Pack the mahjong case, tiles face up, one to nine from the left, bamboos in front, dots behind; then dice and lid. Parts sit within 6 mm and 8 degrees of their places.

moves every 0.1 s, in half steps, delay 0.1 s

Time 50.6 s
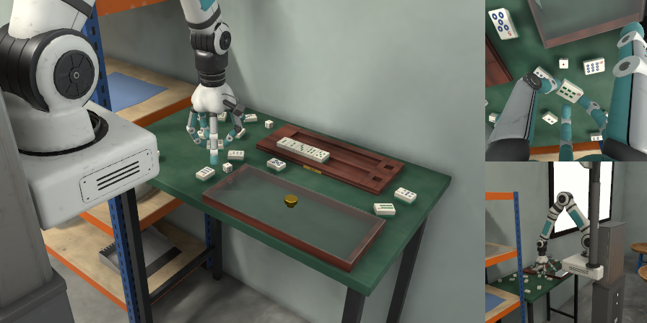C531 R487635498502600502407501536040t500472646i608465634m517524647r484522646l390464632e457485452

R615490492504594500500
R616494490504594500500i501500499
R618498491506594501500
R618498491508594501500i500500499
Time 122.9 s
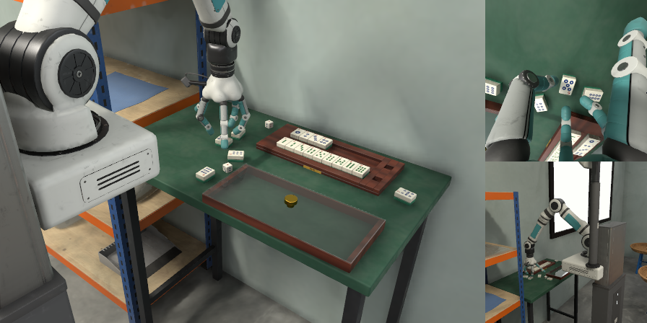C531 R488640522500600500596500529051t500466647i611464631m520527647r481527647l390464632e460496466

R498500495500586500500
R499500493500586500500
R499502493500586500500
R498506495502582501500
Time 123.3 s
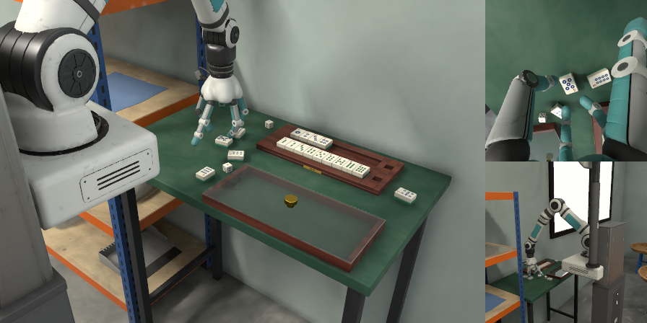C531 R488640521500600500594500467051t500466647i611464631m520527647r481527647l390464632e460496465

R498510495502568501500
R498510495500548500500
R499506497500528500500
hold
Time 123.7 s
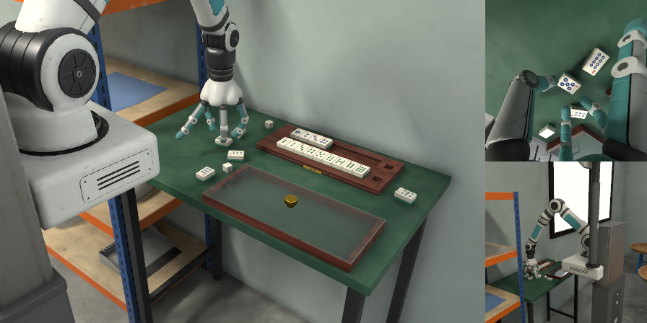C531 R487642520500600500567500426051t500466647i611464631m520527647r481527647l390464632e460497466

hold
hold
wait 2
R502498496
hold
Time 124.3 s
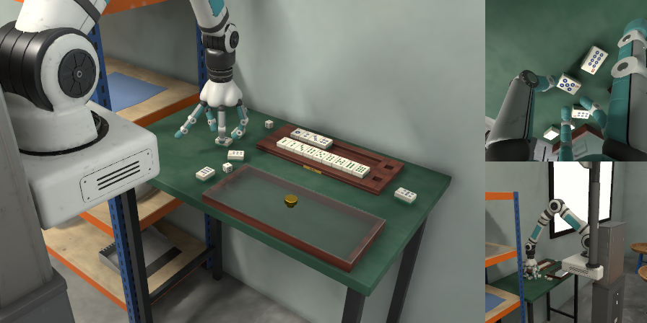C531 R487642521500600500563500423051t500466647i611464631m520527647r481527647l390464632e460497466

hold
hold
R499512497500492500500
R500524500500484500500
R500526500500488500500
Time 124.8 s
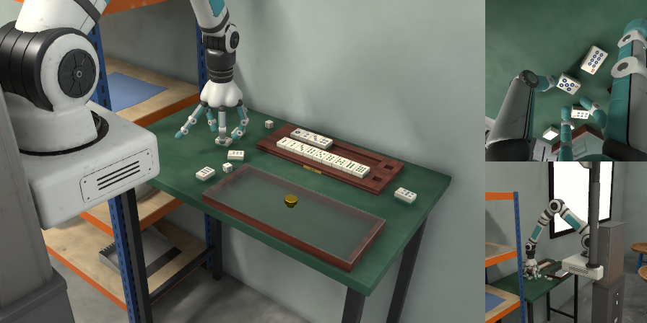C531 R487643520500600500565500424051t500466647i611464631m520527647r481527647l390464632e460498467

R501518498t500502500m499498500r501499500l497499497
R499508497t500505500m497496500r503496500
R499502497t500505500m497496500
Rt500505500m497496500r503496500
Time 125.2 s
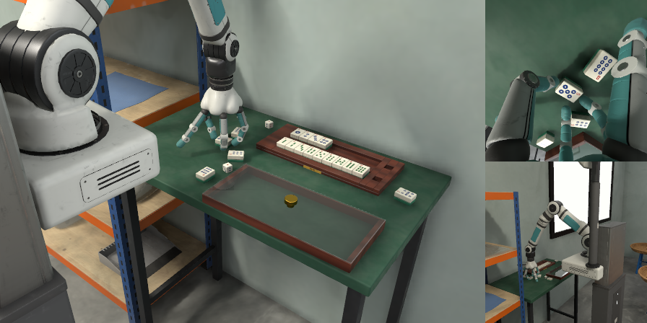C531 R487648521500600500569500428047t500468647i611464631m519526647r481526647l390464631e461501469

Rt500502499i501500499m499498499r501498499l499499499
Rt500502499i500501500m499498499
R501496498t500502499i499500500m498498499r501499499l501500500
R502480496500496500500r501499500
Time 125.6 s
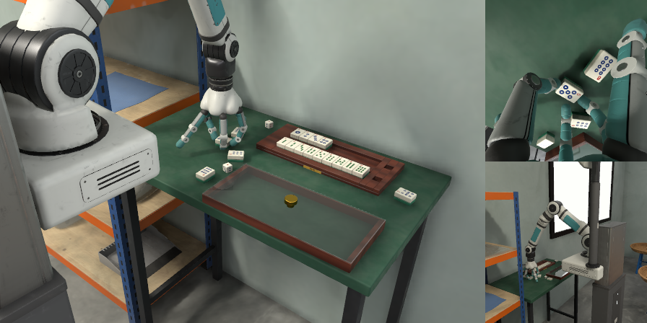C531 R487648521500600500569500427040t500472646i610464632m517523647r484522646l389464631e461501469

R508462497501490498500i501499499l501501501
R536446494503472497500m499497499l502501502
R568440489503454497500
R599452483503444497500m500497499
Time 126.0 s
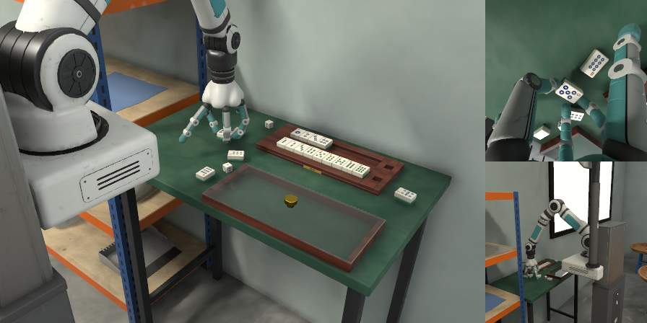C531 R490641520501600501576500435039t500472646i607465634m516523647r485521646l391464632e461497465

R615470483502442496500
R622486481502442495500
R621492483502444495500
R622496481501444494500
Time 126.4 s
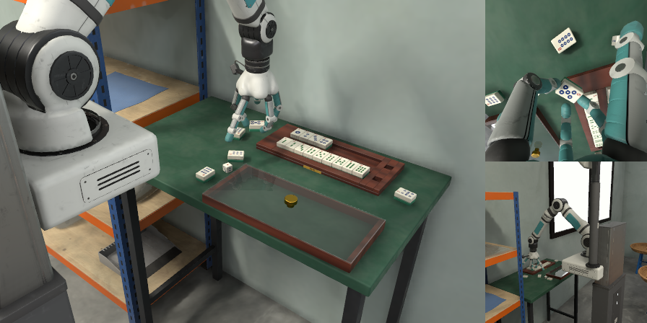C531 R513634517502600504596499471039t500472646i608464633m517523647r485521646l392465634e470497460

R622498481501444492500
R622500481501444492500
R620502481501444492500
R615508483501442492500
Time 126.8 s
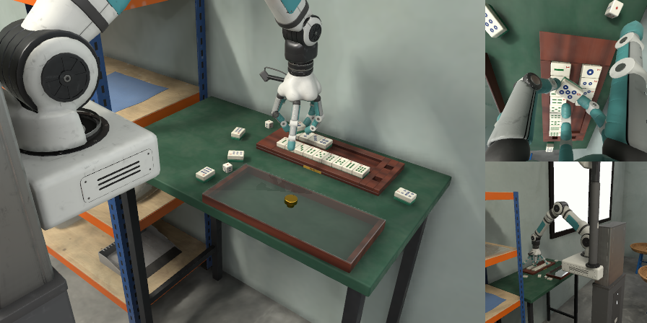C531 R539634514504600506599495512039t500472646i608464633m517523647r485521646l392465634e482504457

R604514482501442492500
R571520488501454492500
R536522494501470494500
R512512499500484496500
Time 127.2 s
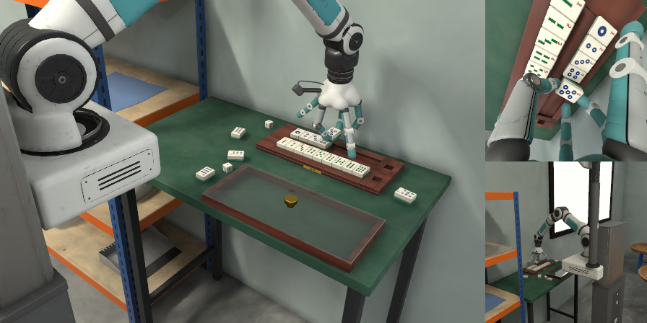C531 R561638511506599509586490549039t500472646i608464633m517523647r485521646l392465634e492514455

hold
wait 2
R498498499
hold
R498498499
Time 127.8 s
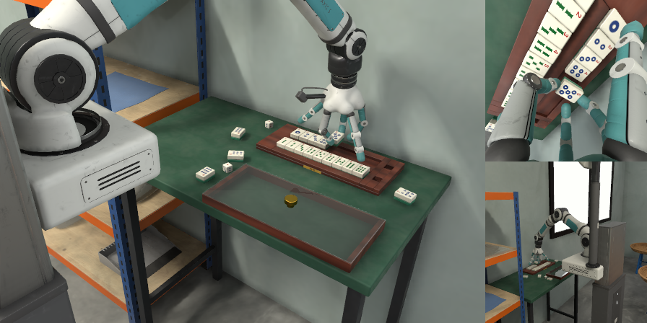C531 R562639511507599509583489555039t500472646i608464633m517523647r485521646l392465634e493515455

R498498499
hold
R498498499
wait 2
R499508497502500501500
R499518497
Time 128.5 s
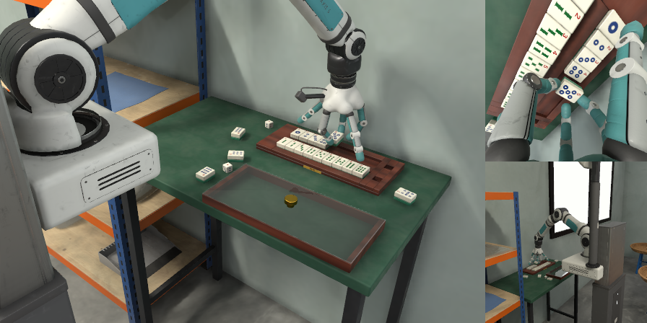C531 R562639511507599510583489555039t500472646i608464633m517523647r485521646l392465634e493515456

R501520498502502501500m498498499
R500516500
R497510497
R494504493499500502500
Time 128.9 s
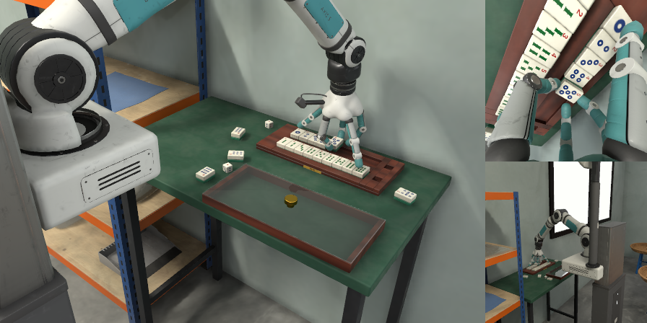C531 R562644511507599510583489554039t500472646i608464633m516523647r485521646l392465634e494518456

R497500497493500506500
R501504503490500509500i501500499m499498500
R500508504487500510500t500501500m500499500
R500506504490500509500t500499500i501500500m500500499
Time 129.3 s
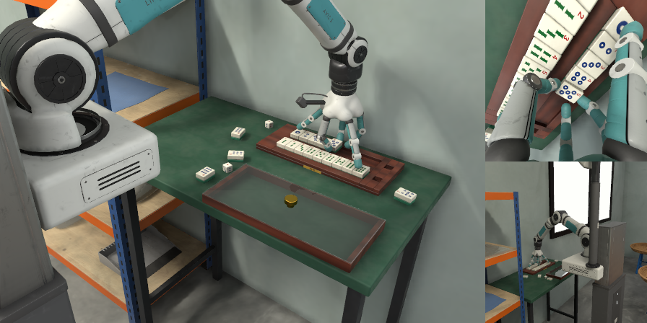C531 R562645511502600505583495555039t500472646i608465634m516523647r485521646l392465634e495521457

R498500504m500500499r499501500
Rt500498500m501501500
R498498499t500498500i501500500r499502500
Rt500497500i499500501m502503500r498503500
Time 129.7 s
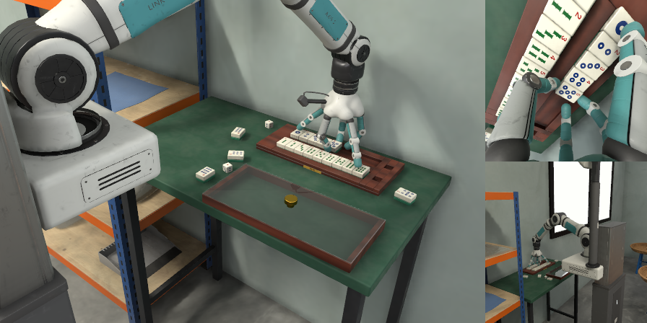C531 R562646512499600502584500555041t500471646i608465633m517524647r484522646l392465634e496525459

Rt500497500i500499500m502503500r497504500l499500499
Rt500497500i501499499l498499499
R499492497500496500500
R497476497500492500500
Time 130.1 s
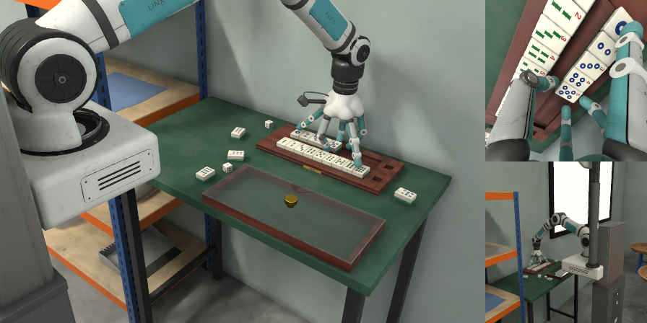C531 R562646512499600502583500555049t500467646i608464633m519527647r481526646l391465633e496525459

R484464497498476499500i502500498m501500500r499501500l499500499
R458460497498446499500i502500498l498499498
R431466494498422499500i503500497r499501501l497499497
R408476490498410499500
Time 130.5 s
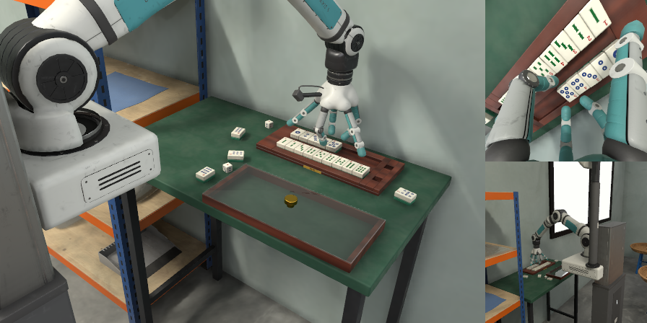C531 R556639512500600501565500576050t500467646i608465633m520527647r481527646l390464631e493519458

R393488490497406501500i503499498
R388494490497406503500l499500499
R387498489497408503500i504499496
R385498489497408503500i503499497
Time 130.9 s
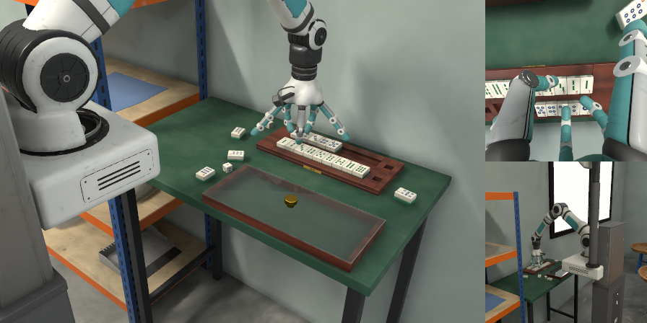C531 R533637510500600499501501600051t500467646i610464632m520527647r480527647l388463629e482505458

R385500489497406503500
R389502488498406504500
R396508489498408504500
R408516490498412504500
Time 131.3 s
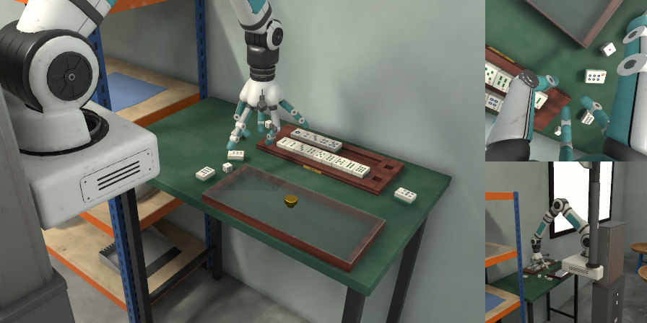C531 R509637508500600497437503578051t500467646i613464629m520527647r480527647l387464629e471496458

R432522492498424504500
R461522494498446504500
R484516497498470504500
R495508496499488502500
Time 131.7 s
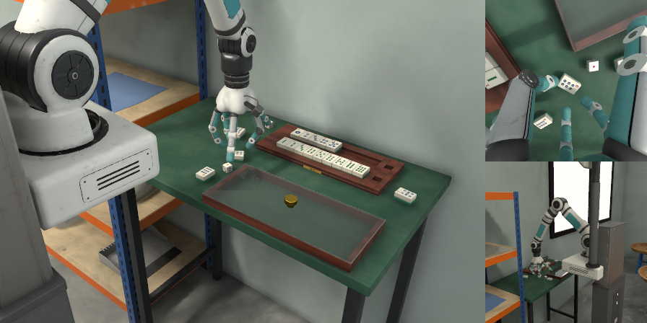C531 R497642507500600495408502539051t500467646i613464629m520527647r480527647l387464629e465495461

hold
hold
R501498498
hold
hold
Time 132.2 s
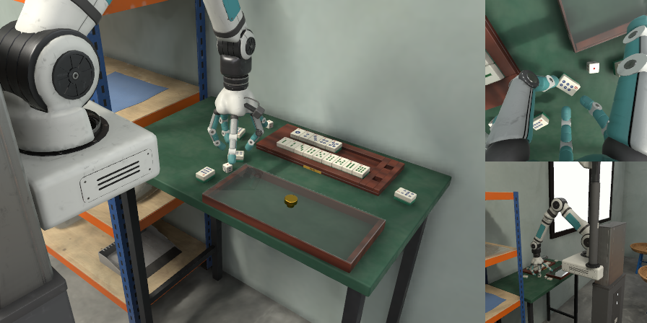C531 R497643507500600495407502536051t500467646i613464629m520527647r480527647l387464629e465496461

R502498496
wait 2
R501498498
hold
R501500498
R501510498
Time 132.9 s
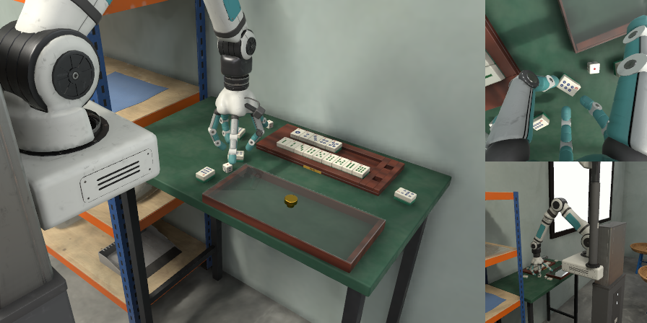C531 R497643506500600495407502537051t500467646i613464629m520527647r480527647l387464629e466496461

R501520498
R501524498
R499520497t500501500m499499500r501498500
R499510497t500504500m497496500r503495500
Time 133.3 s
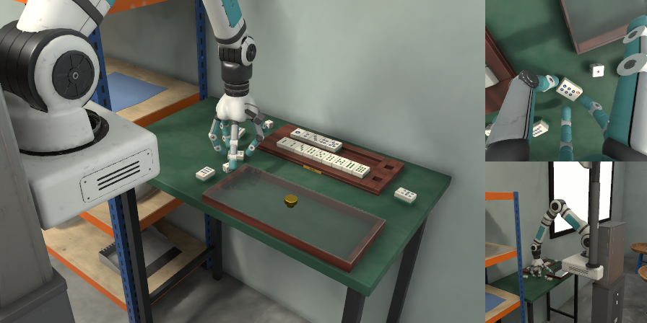C531 R497647507500600495407502537051t500467646i613464629m520527647r480527647l387464629e467498463

Rt500505500r504495500
Rt500505500m497496500
Rt500501499i499500501m499498499r502498499l501500501
Rt500501499i497501502m499498499r501498499l503501503
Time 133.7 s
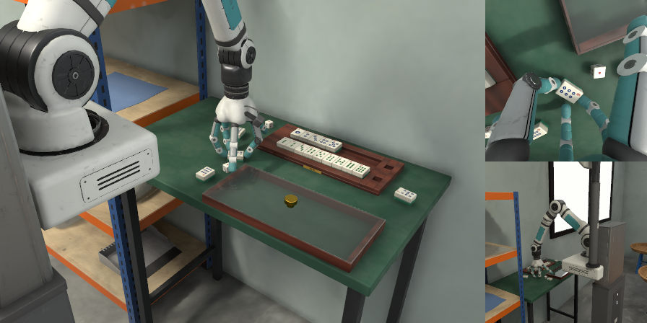C531 R497648506500600495407502537041t500472647i613464629m517523647r484522647l387464629e467499464

R501496498t500502499i496501503m498498499r501498499
R501482498500504500500t500502500i497501503m499498500l504501503
R505464498501512498500
R529448498503538497500i498501502l502501502
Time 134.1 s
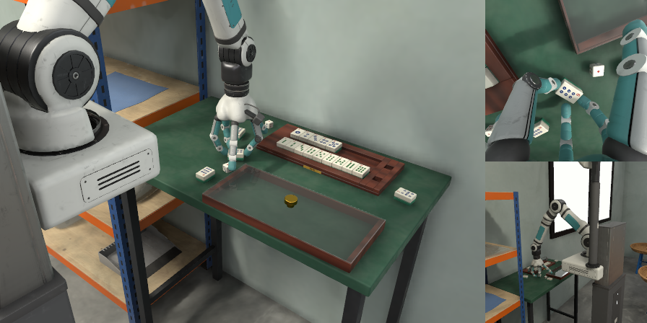C531 R497646507500600495408502539039t500472646i610464632m516523647r485521646l391465633e467498463

R560442498506568496500m499498499
R590452498507586494500
R608470497507592494500
R619484498508594497500
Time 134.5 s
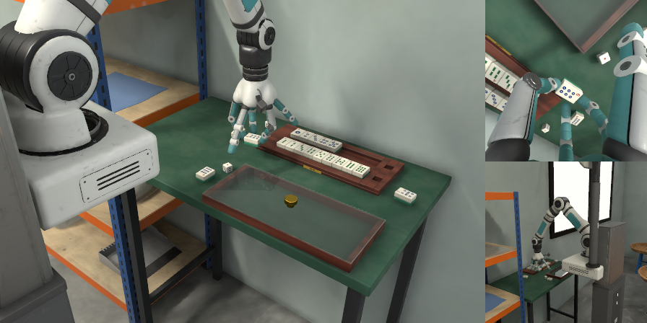C531 R512636507502600499438502579039t500472646i607465634m516523647r485521646l392465634e469494457

R623492497510594498500
R625496498510594498500
R625498498510594498500
R623500497511594500500
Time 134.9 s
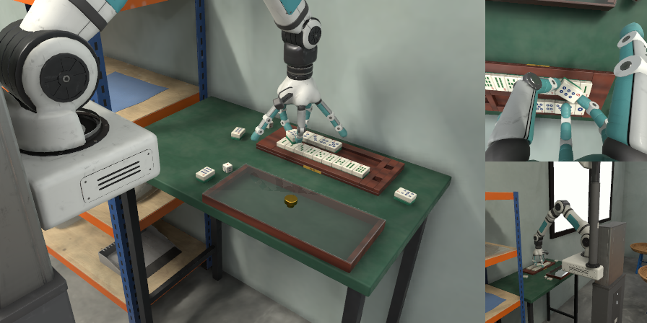C531 R538634507503600503504497600039t500472646i607465634m516523647r485521646l392465634e480500455

R619502498511594500500
R604508498511590500500
R586516498513584501500
R555520498511564500500
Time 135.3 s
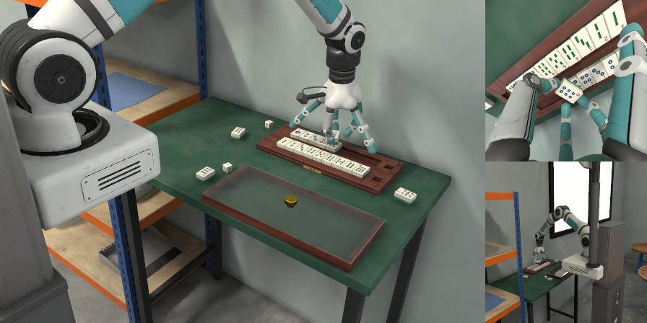C531 R562636507506600507565491575039t500472646i607465634m516523647r485521646l392465634e491511454

R527518499506540501500
R507510499503518499500
hold
hold
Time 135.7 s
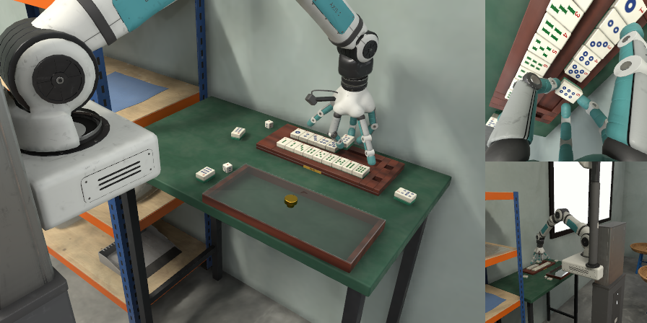C531 R568639507507599510583488555038t500472646i607465634m516523647r485521646l392465634e495517453

R498498499
hold
hold
R496498498
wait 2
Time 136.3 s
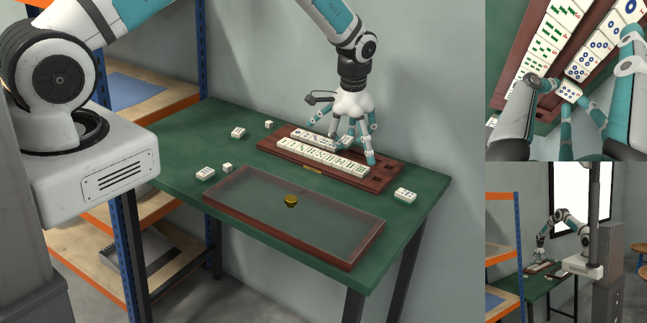C531 R567640507508599510582488555038t500472646i607465634m516523647r485521646l392465634e495517454

hold
R498508499501498503500m500498499
R498516499501496503500
R499520497
R499516497
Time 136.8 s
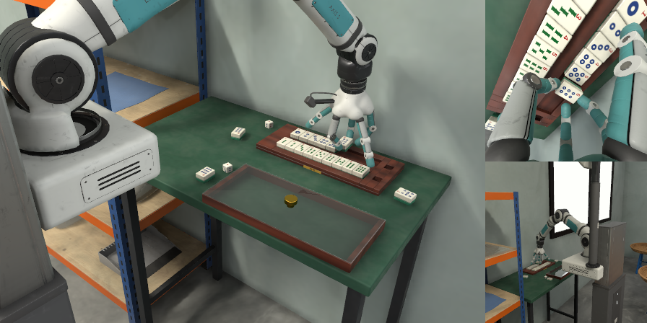C531 R567642507506599510582489557039t500472646i607465634m517523647r485521646l392465634e496518454

R497508497
R495502496
R497502497496500505500
R501506503489500510500
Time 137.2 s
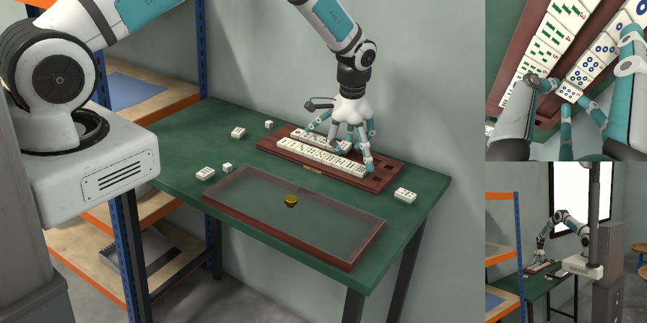C531 R567644507506599510582489557039t500472646i607465634m517523646r485521646l392465634e496519454

R502508505487500510500t500501500m500499500
R499506506490500509500t500499500m500499500
Rm501500500r499501500
Rt500498500m501501500
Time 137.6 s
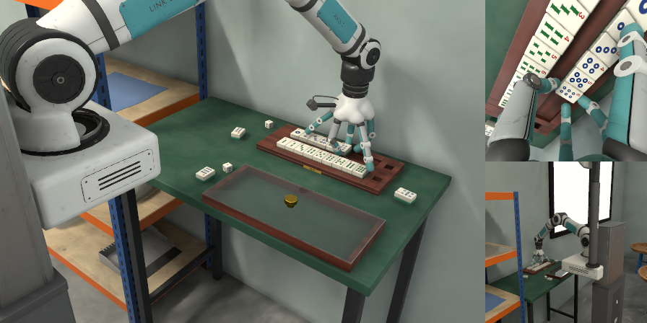C531 R567646508500600502582499557039t500472646i607465634m517523647r485521646l392465634e498526457

Rt500498500r499502500
Rt500496500m502503500r498503500
Rt500495500m502503500r498503500
Rt500495500
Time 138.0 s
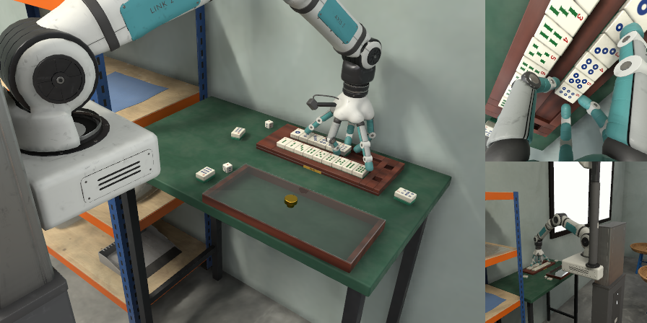C531 R567646508499600502582500557043t500469646i607465634m518524647r483522646l392465634e498527457

R499490497500498500500
R500472496500492500500
R511460479499472497500t500501500i502499498r499502500l498499498
R530460446499442497500t500502500i504499497r498502500l496499497
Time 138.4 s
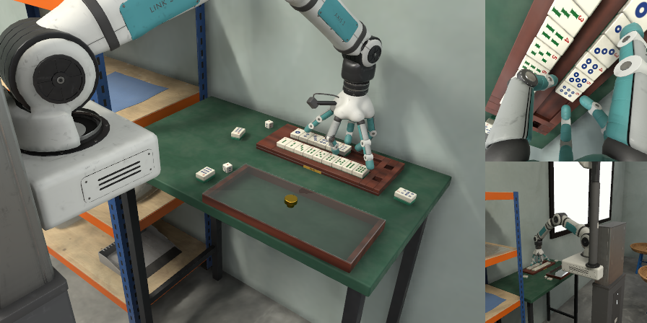C531 R567643508499600502581500559050t500465646i607465634m520527647r482524646l392465634e498525456

R548472416500422500500i504498496r499502501l496498496
R558484399500416500500i503499497l497499497
R563494392498414499500l498499498
R563496392499414497500
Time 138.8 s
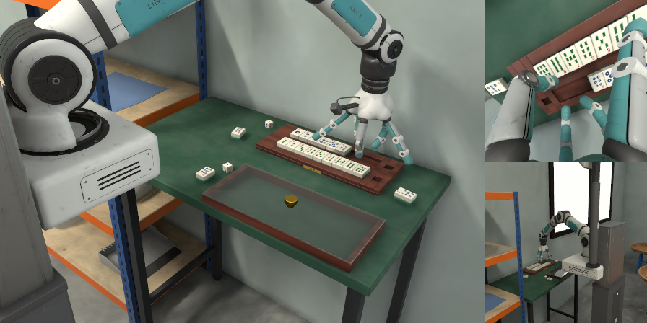C531 R576638493499600501542499591050t500466646i610464632m520527647r481527647l389464631e501521448

R560502393499414497500i502499498
R556510398498414499500
R548518416498422499500
R529522449498444499500i504499496
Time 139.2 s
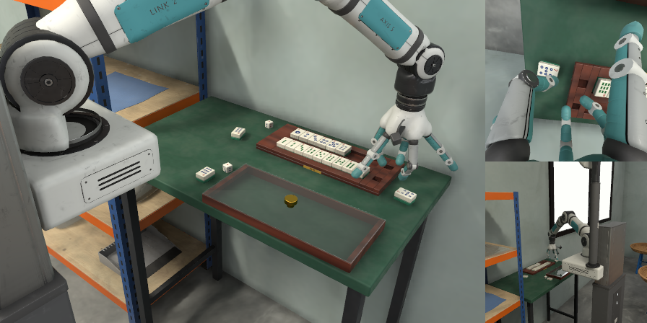C531 R589638470500600501480499598050t500467646i608465633m520527647r481527647l387463629e507524438

R512520477498466499500
R501510494501484498500
R498502499501496498500
R498496499i506498494
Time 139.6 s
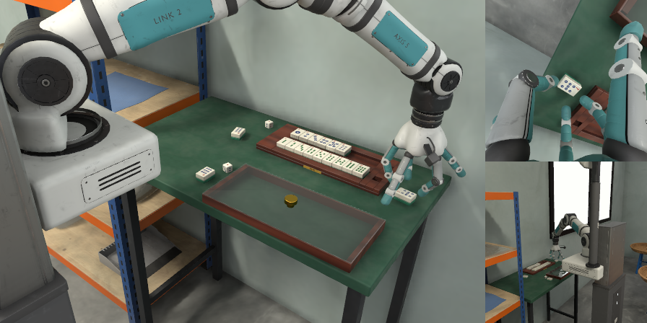C531 R593643463499600500452500588050t500467646i608465633m520527647r481527647l387463629e510528435

hold
R497502501i504499496
R498514504i504499496
R498522504500502500500
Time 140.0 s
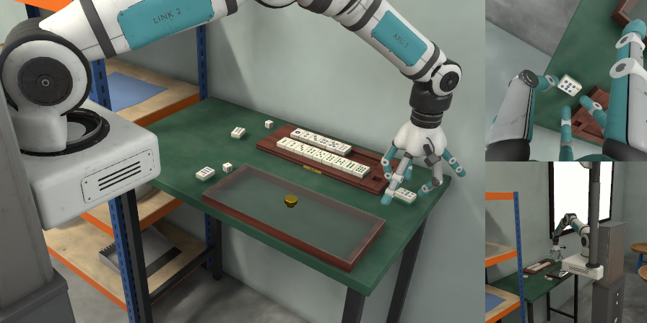C531 R593643463500600500452500588050t500467646i610464632m520527647r481527647l387463629e510528435

R497522501i504499496
R498516499t500502501i503499497m498498500r502497500
Rt500504501m497496500r503495500
Rt500505500m497496500r503495500
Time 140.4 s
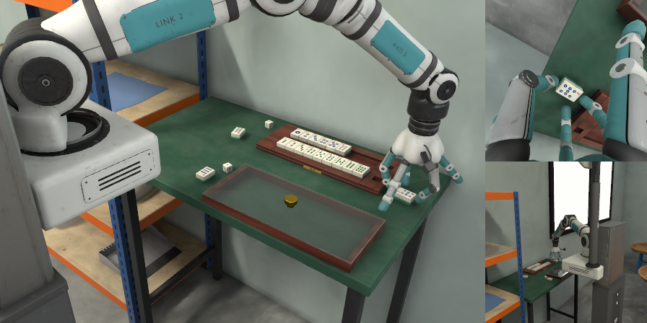C531 R593648464500600500453500588049t500467647i610465632m519527647r481526647l387463629e511531435

R498498499t500502499m499499499r501498499
Rt500503499i502499498m499498499r502498499l502501502
Ri503499497m499498500r501499500l500500499
Rm499499500r501499500l501500501
Ri502499498l502501502
